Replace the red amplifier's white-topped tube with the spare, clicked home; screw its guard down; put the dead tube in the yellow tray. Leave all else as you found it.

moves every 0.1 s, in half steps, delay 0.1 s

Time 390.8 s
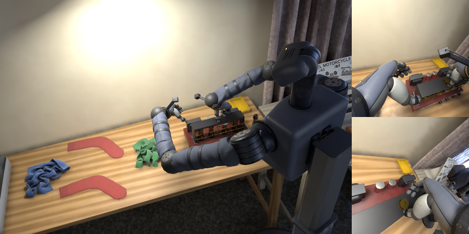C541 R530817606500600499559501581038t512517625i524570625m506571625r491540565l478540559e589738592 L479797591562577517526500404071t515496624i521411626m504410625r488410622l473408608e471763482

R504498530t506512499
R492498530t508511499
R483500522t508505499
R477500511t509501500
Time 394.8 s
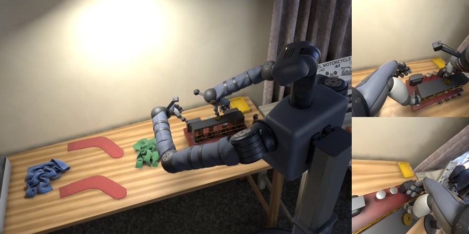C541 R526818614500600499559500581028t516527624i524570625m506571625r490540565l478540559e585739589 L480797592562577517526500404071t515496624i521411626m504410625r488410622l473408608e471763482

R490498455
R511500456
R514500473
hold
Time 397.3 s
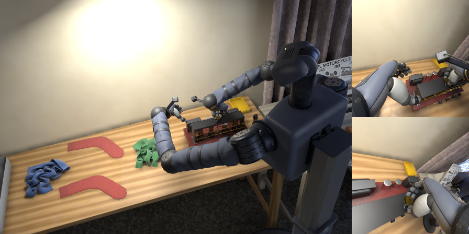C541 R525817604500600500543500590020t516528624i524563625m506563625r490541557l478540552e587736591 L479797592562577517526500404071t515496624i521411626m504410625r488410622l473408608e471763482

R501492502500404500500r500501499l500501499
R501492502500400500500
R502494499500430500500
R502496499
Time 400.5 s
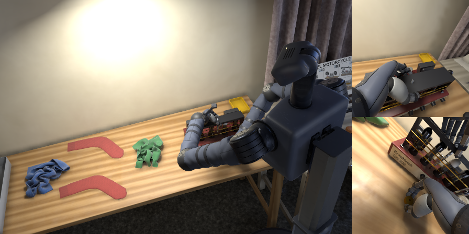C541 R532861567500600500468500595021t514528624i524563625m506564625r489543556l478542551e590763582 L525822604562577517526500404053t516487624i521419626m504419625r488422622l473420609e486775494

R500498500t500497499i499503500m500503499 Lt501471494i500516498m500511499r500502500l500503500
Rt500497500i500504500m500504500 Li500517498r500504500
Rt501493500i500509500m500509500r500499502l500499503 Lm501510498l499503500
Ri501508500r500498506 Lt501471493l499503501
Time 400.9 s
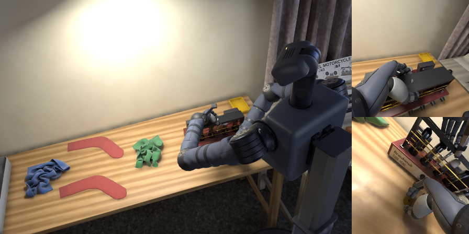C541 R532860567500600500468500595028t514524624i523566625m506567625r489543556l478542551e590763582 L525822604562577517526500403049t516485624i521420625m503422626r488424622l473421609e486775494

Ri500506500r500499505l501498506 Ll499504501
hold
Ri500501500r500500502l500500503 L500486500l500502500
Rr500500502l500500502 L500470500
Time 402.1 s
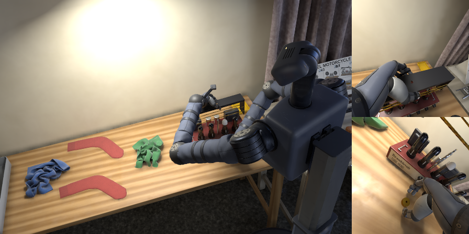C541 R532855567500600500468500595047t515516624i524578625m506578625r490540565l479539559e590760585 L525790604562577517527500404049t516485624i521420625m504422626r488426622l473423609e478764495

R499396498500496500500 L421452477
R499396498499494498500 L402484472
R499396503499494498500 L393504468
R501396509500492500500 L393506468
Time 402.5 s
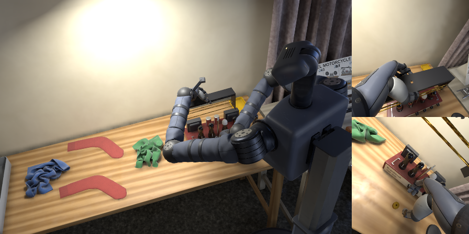C541 R532833567500600500466500594047t515515624i524578625m506578625r490540566l479539559e592746592 L509780600562577517527500404049t516485624i521420625m504422626r488426622l473423609e472758490

R503404528500488500500 L396506469t500471493
R504416551499482498500 L398504469
R507440575499476498500 L398504469
R508464593500472500500 L398504469e490488487
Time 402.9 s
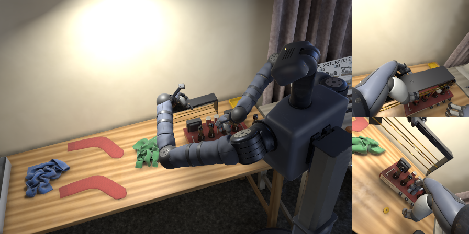C541 R532812573500600500457500590047t515515624i524578625m506578625r490540566l479539559e599730599 L486781594562576517526500404049t516485624i521420625m504422626r488426622l473423609e469757483

R507484603500470500500 L410504474e491486493
R508496604500470500500 L431500481e496488500
R508504595500472500500 L461500488
R508512581501476502500
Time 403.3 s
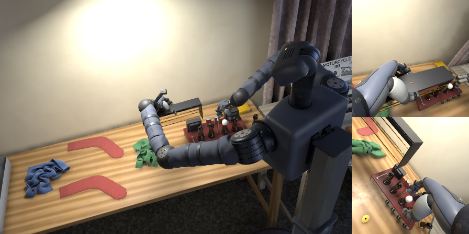C541 R534807595501600500438500579047t515515624i524578625m506578625r490540566l479539559e615722605 L466782588562576517526500404049t515485624i521420625m504422626r488426622l473423609e468755482

R505524553501484502500
R504536526 L502498499
R501528506500498500500
R500510500
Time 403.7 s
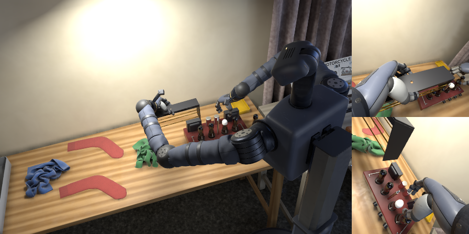C541 R535813607500600500429500570047t515515624i524578625m506578625r490540566l479539559e621724606 L465782588562577517526500404049t515485624i521420625m504422626r488426622l473423609e468755482

hold
hold
hold
hold
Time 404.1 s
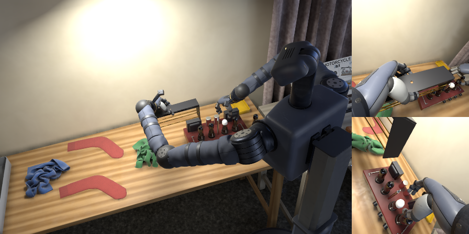C541 R535814607500600500428500570047t515515624i524578625m506578625r490540566l479539559e621725606 L465783588562577517526500404049t515485624i521420625m504422626r488426622l473423609e468755482

R500524500t500505500i500495500m500495500
R499548498
R501554497t500501500i500499500m500499500
R502546499t501509499i500496500m500496499r500500499l500500499
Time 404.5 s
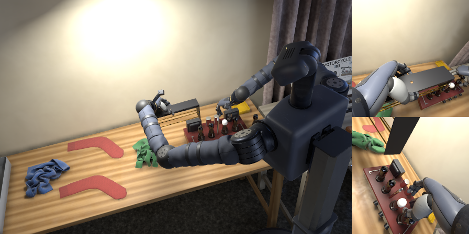C541 R535819607501600500428500570040t515519624i524574625m506574625r490540566l479539559e620728606 L465783588562577517526500404049t515485624i521420625m504422626r488426622l473423609e468755482

R502542499t500502500i500497500m500496500r501500500l500500501
R502538499t500509500i500489500m500488500l500500501
R500524500t500504500i500497500m500498500
Rt502522494i499489497m500491496r500500498l500500498
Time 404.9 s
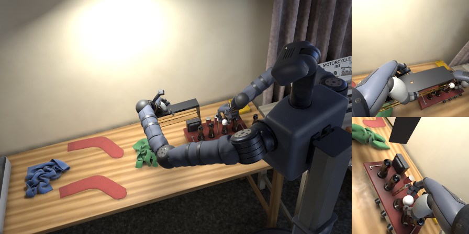C541 R535829607501600500428500570030t515524624i524569625m506568625r491540566l478539560e618735605 L465783588562577517526500404049t515485624i521420625m504422626r488426622l473423609e468755482

Rt504535486i498484494m500486493r499500497l501500497
Rt505540481i498481493m499483492
R499498503t505540481i497480493m499482492r500500497l501501497
Rr500500497
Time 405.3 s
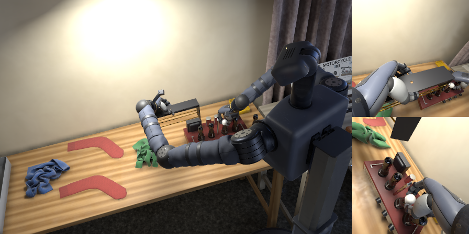C541 R535830607501600500428501570021t515529623i524564624m506564623r490540563l479539557e618736604 L465782588562577517526500404049t515485624i521420625m504422626r488426622l473423609e468755482

Rl500500498
Rr500500497l500500498
R499496503
R499484503r500501497l500501498
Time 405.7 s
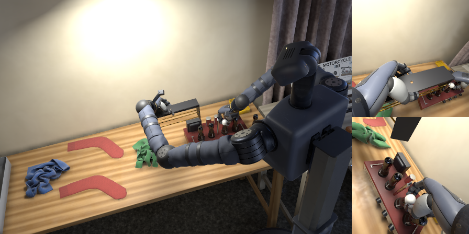C541 R535830607501600500428500570020t515529623i523564625m505564624r490540560l479540554e618736604 L465782588562577517526500404049t515485624i521420625m504422626r488426622l473423609e468755482

R499472503
R499458503
R502456499i497479492r500501498l500501498
R502440499
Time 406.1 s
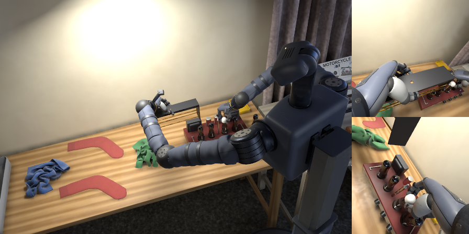C541 R535825607500600500429500570020t515530623i523565625m505565624r490541558l478541553e619733605 L465783588562577517526500404049t515485624i521420625m504422626r488426622l473423609e468755482

R500420500
R502406508502498499500r499502499e513430502
R505410520504494495500e513428499
R513446553506486487500
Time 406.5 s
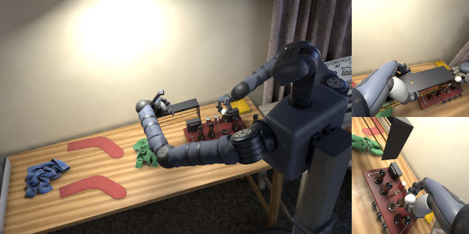C541 R535809608500600501428500570020t515530623i523565625m505565624r490542556l478542551e622721606 L465783588562577517526500404049t515485624i521420625m504422626r488426622l473423609e468755482

R520488586511480480500
R524514600516476479500e508510502
R527526598518474483500e516524504
R535534591518474487500e522534506
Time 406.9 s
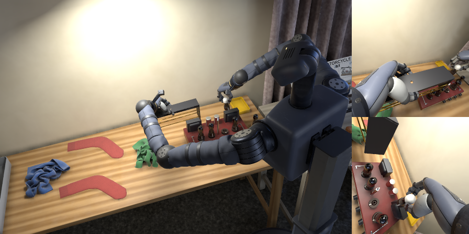C541 R539803624512599510420504559020t515530623i523565625m505565624r490543555l478542551e624715606 L465783588562577517526500404049t515485624i521420625m504422626r488426622l473423609e468755482

R539538582521474492500e526538505
R542544575521472497500e531540505
R544550571521470497500
R545552573521472497500
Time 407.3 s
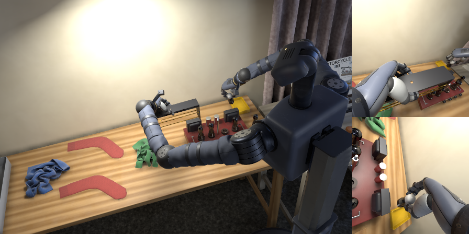C541 R547812644516595527409503542020t515530623i523565625m505565624r490543555l478542551e629723607 L465783588562577517526500404049t515485624i521420625m504422626r488426622l473423609e468755482

R544554571521472499500
R543550572521472499500
R543550572522472498500
R543550572522472498500
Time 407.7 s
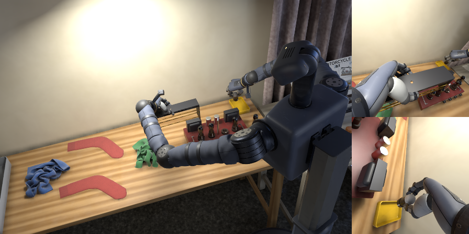C541 R557823660510589544403500522020t515530623i523565625m505565624r490543555l478542551e632731607 L465783588562577517526500404049t515485624i521420625m504422626r488426622l473423609e468755482

R543550570520472498500
R537542559516476500500
R526530545513482499500
R516516523509490499500 Ll499502500
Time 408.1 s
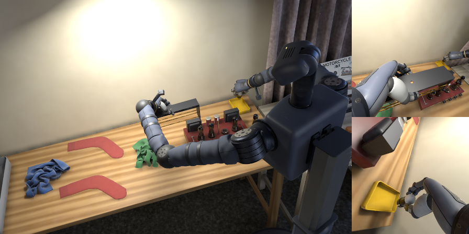C541 R566834676501582557400500502020t515530623i523565625m505565624r490543555l478542551e629741605 L465783588562577517526500404049t515485624i521420625m504422626r488426622l473423609e468755482

R506504506
hold
hold
hold
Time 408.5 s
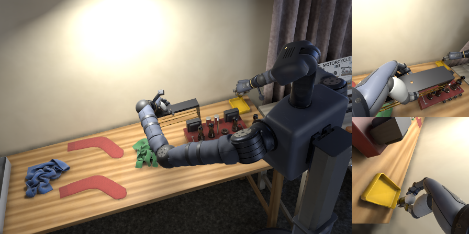C541 R568836679499580560400500497020t515530623i523565625m505565624r490543555l478542551e628745604 L465783588562577517526500404049t515485624i521420625m504422626r488426622l472424609e468755482

hold
R499514498501492502500t503532486i498483493m501486494
R499528494503484501500t501524491i498487495m501490496
R500536493504480500500t501519494i498490497m501492498
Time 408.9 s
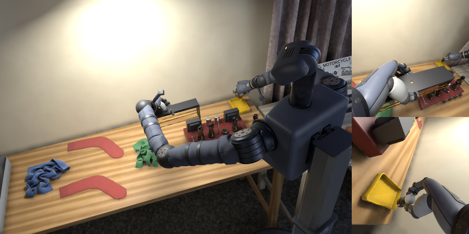C541 R567838679496579561400500493020t515529623i524565625m506565624r490543555l478542551e628747604 L465783588562577517526500404049t515485624i521420625m504422626r488426622l472424609e468755482

R499536494503482501500t501515495i498491497m500494498
R500536496503490501500t501513496i499492498m500495498
R500532496t501511497i499493498m500495498e478546478
R502528492500498500500t501510498e488534484
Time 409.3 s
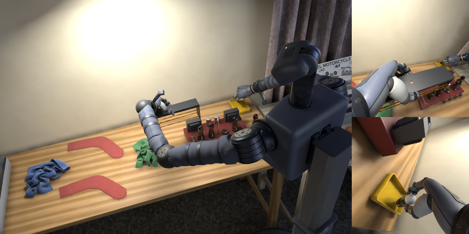C541 R567846678489578562401500483022t514529623i524565625m506566624r490543555l478542551e622757599 L465783588562577517526500404049t515485624i521420625m504422626r488426622l472424609e468755482

R504522486t501509498i499494499m500496499e500518493
R504520484i499495499e511506498
R505520481m500497500
R505522481t501509498
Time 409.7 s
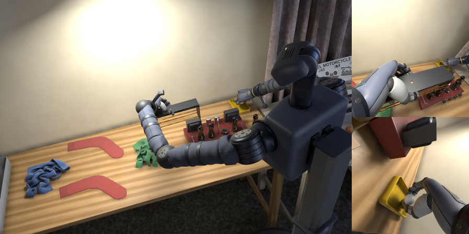C541 R567851675489578561402500482023t514528624i523565625m506566624r490543555l478542551e622762597 L465783588562577517526500404049t515485624i521420625m504422626r488426622l472424609e468755482

R504524484
R505528488t502508498
R502524492t501506499i499497499m500497499
R500516493t500502500i500499500m500499500
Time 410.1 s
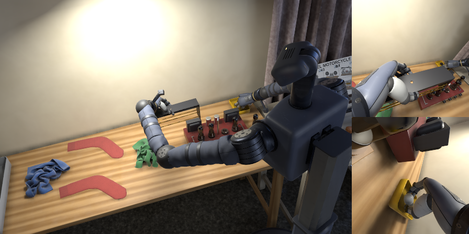C541 R568857672489578561402500482023t514527624i523565625m506566625r490543555l478542551e623765596 L465782588562577517526500404049t515485624i521420625m504422626r488426622l472424609e468755482

R501508497t499500500i500501500m500501500
Rt500499500i500502500m500503500 Li499516497l501501500
R500500500t500498500i500503500m500504500
Rt500497500i500503500
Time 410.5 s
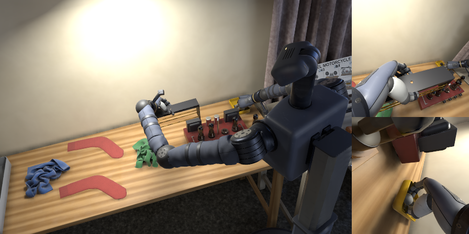C541 R568858671489578561402500482027t514525624i523568625m506568625r490543555l478542551e621768594 L465783588562577517526500404049t515485624i521420625m504422626r488426622l472424609e468755482

hold
Ri500502500m500501500r500499502l500499501
Rt501499500r500498506l501498505
Rr500498504l500498504
R503498501l500499502
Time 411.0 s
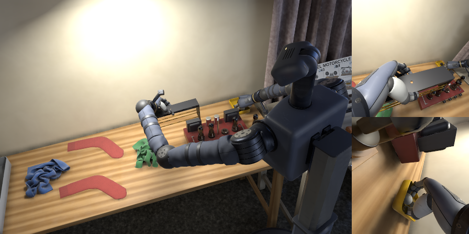C541 R568858671489578561402500482033t514523624i523571625m506571625r490542558l478541553e620768593 L465783588562577517526500404049t515485624i521420625m504422626r488426622l473423609e468755482

Rr500500502l500500502
hold
Rr500500502
Rr500500502l501500501
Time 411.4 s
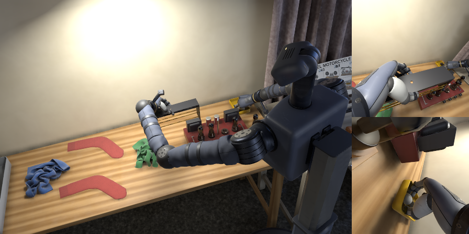C541 R568858671489578561402500482033t514523624i523571625m506571625r490541562l478540556e621768594 L465783588562577517526500404049t515485624i521420625m504422626r488426622l473423609e468755482

hold
Rr500499501
R500486500
R500462500
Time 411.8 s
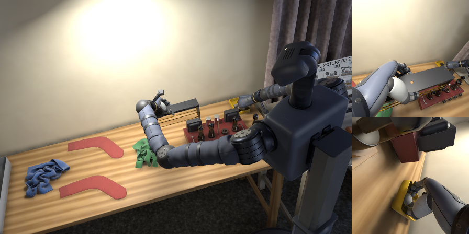C541 R568858671489578561402500482033t514523624i523571625m506571625r490541564l478540557e621768594 L465783588562577517526500404049t515485624i521420625m504422626r488426622l473423609e468755482

R497444502498504504500t500493500i500507500m500507500r500500501l500500501
R488438507489508509500r500500502
R478436513483512515500l500500502
R471438517479518519500m500502500
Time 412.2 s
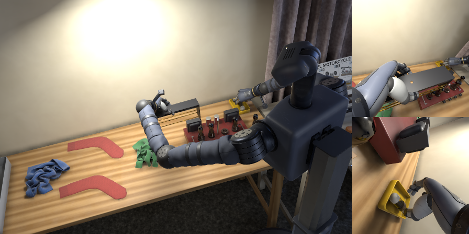C541 R566846673488581558401495487045t514517624i523577625m507577625r490540565l478540558e628756601 L465782588562577517526500404049t515485624i521420625m504422626r488426622l473423609e468755482

R468442521477520520500
R468442521477518520500
R474442515479520519500 Li499516498l499502500
R481448504478522518500
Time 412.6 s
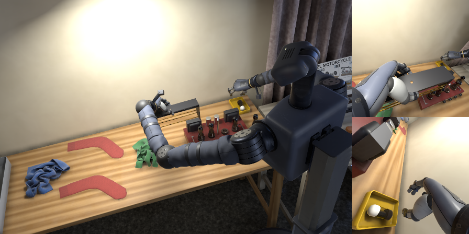C541 R559834677483587546402479503047t514516624i523578625m507578625r490540566l478540559e625749603 L465783588562577517526500404049t515485624i521420625m504422626r488426622l473424609e468755482

R494456490478524513500
R507464473477524509500 Lm502509497l500500501
R520474451477526504500
R534484431477528500500l501499500
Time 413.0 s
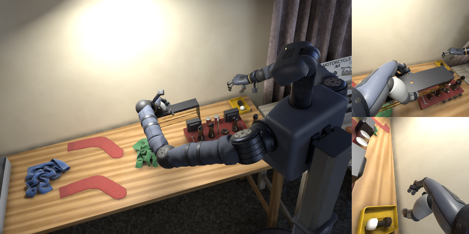C541 R559825673482592534407473525047t514516624i523578625m507578625r490540566l478540559e630740605 L465783588562577517526500404049t515485624i520420625m504422626r488426622l472423609e468755482

R545492418476526495500
R550496412475524494500
R549498411477526493500
R549498411477526493500
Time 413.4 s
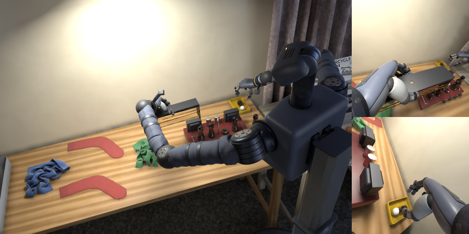C541 R569823655491598520414482548047t514516624i523578625m507578625r490540566l479539559e651737604 L465782588562577517526500404049t515485624i520420625m504422626r488426622l472423610e468755482

R549498411477526493500 Lm501509497l501500500
R549500413477524493500
R542508426480520493500
R527522451485514495500
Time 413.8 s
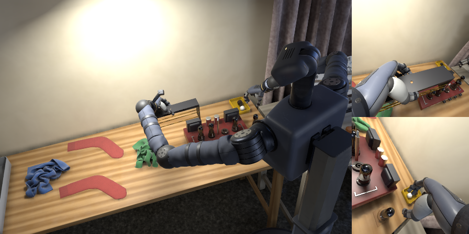C541 R579823635498600505425495566047t514516624i523578625m507578625r490540566l479539559e666738599 L465782588562577517526500404049t515485624i520420625m504422625r488426622l473422609e468755482

R514526473491508496500
hold
R501504497
hold
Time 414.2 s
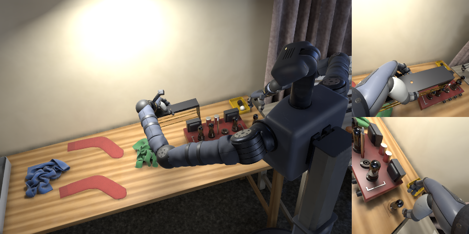C541 R582827630500600500428500570047t514516624i523578625m507578625r490540566l479539559e669739598 L465783588562577517526500404049t515485624i520420625m504422625r488426622l473422609e468755482

hold
hold
hold
R499526498
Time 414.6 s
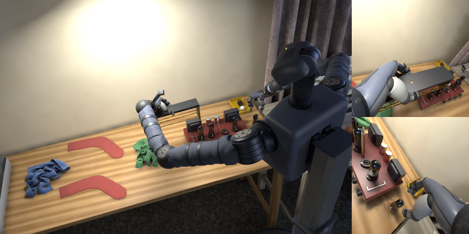C541 R582827630500600500428500570047t514516624i523578625m507578625r490540566l479539559e669739598 L465782588562577517526500404049t515485624i520420625m504422625r488426622l473422609e468755482

R501550497t501504500i500496500m500496500
R502558496t501505500i500495500m500495500
R502550499t500508500i500491500m500492500e482522501
R500546500t500511500i500488500m500488500
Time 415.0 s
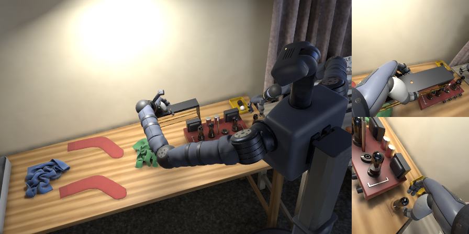C541 R582837630500600499428501570039t515520624i523574625m507574625r490540566l479539559e666744598 L465783588562577517526500404049t515485624i520420625m504422625r488426622l473422609e468755482

R500542500t500510500i500489500m500489500
R501528497t500503500i500494500m500495500
Rt501506498i500496499m500498499
Rt502524492i498489496m499490495r500500498l500501498
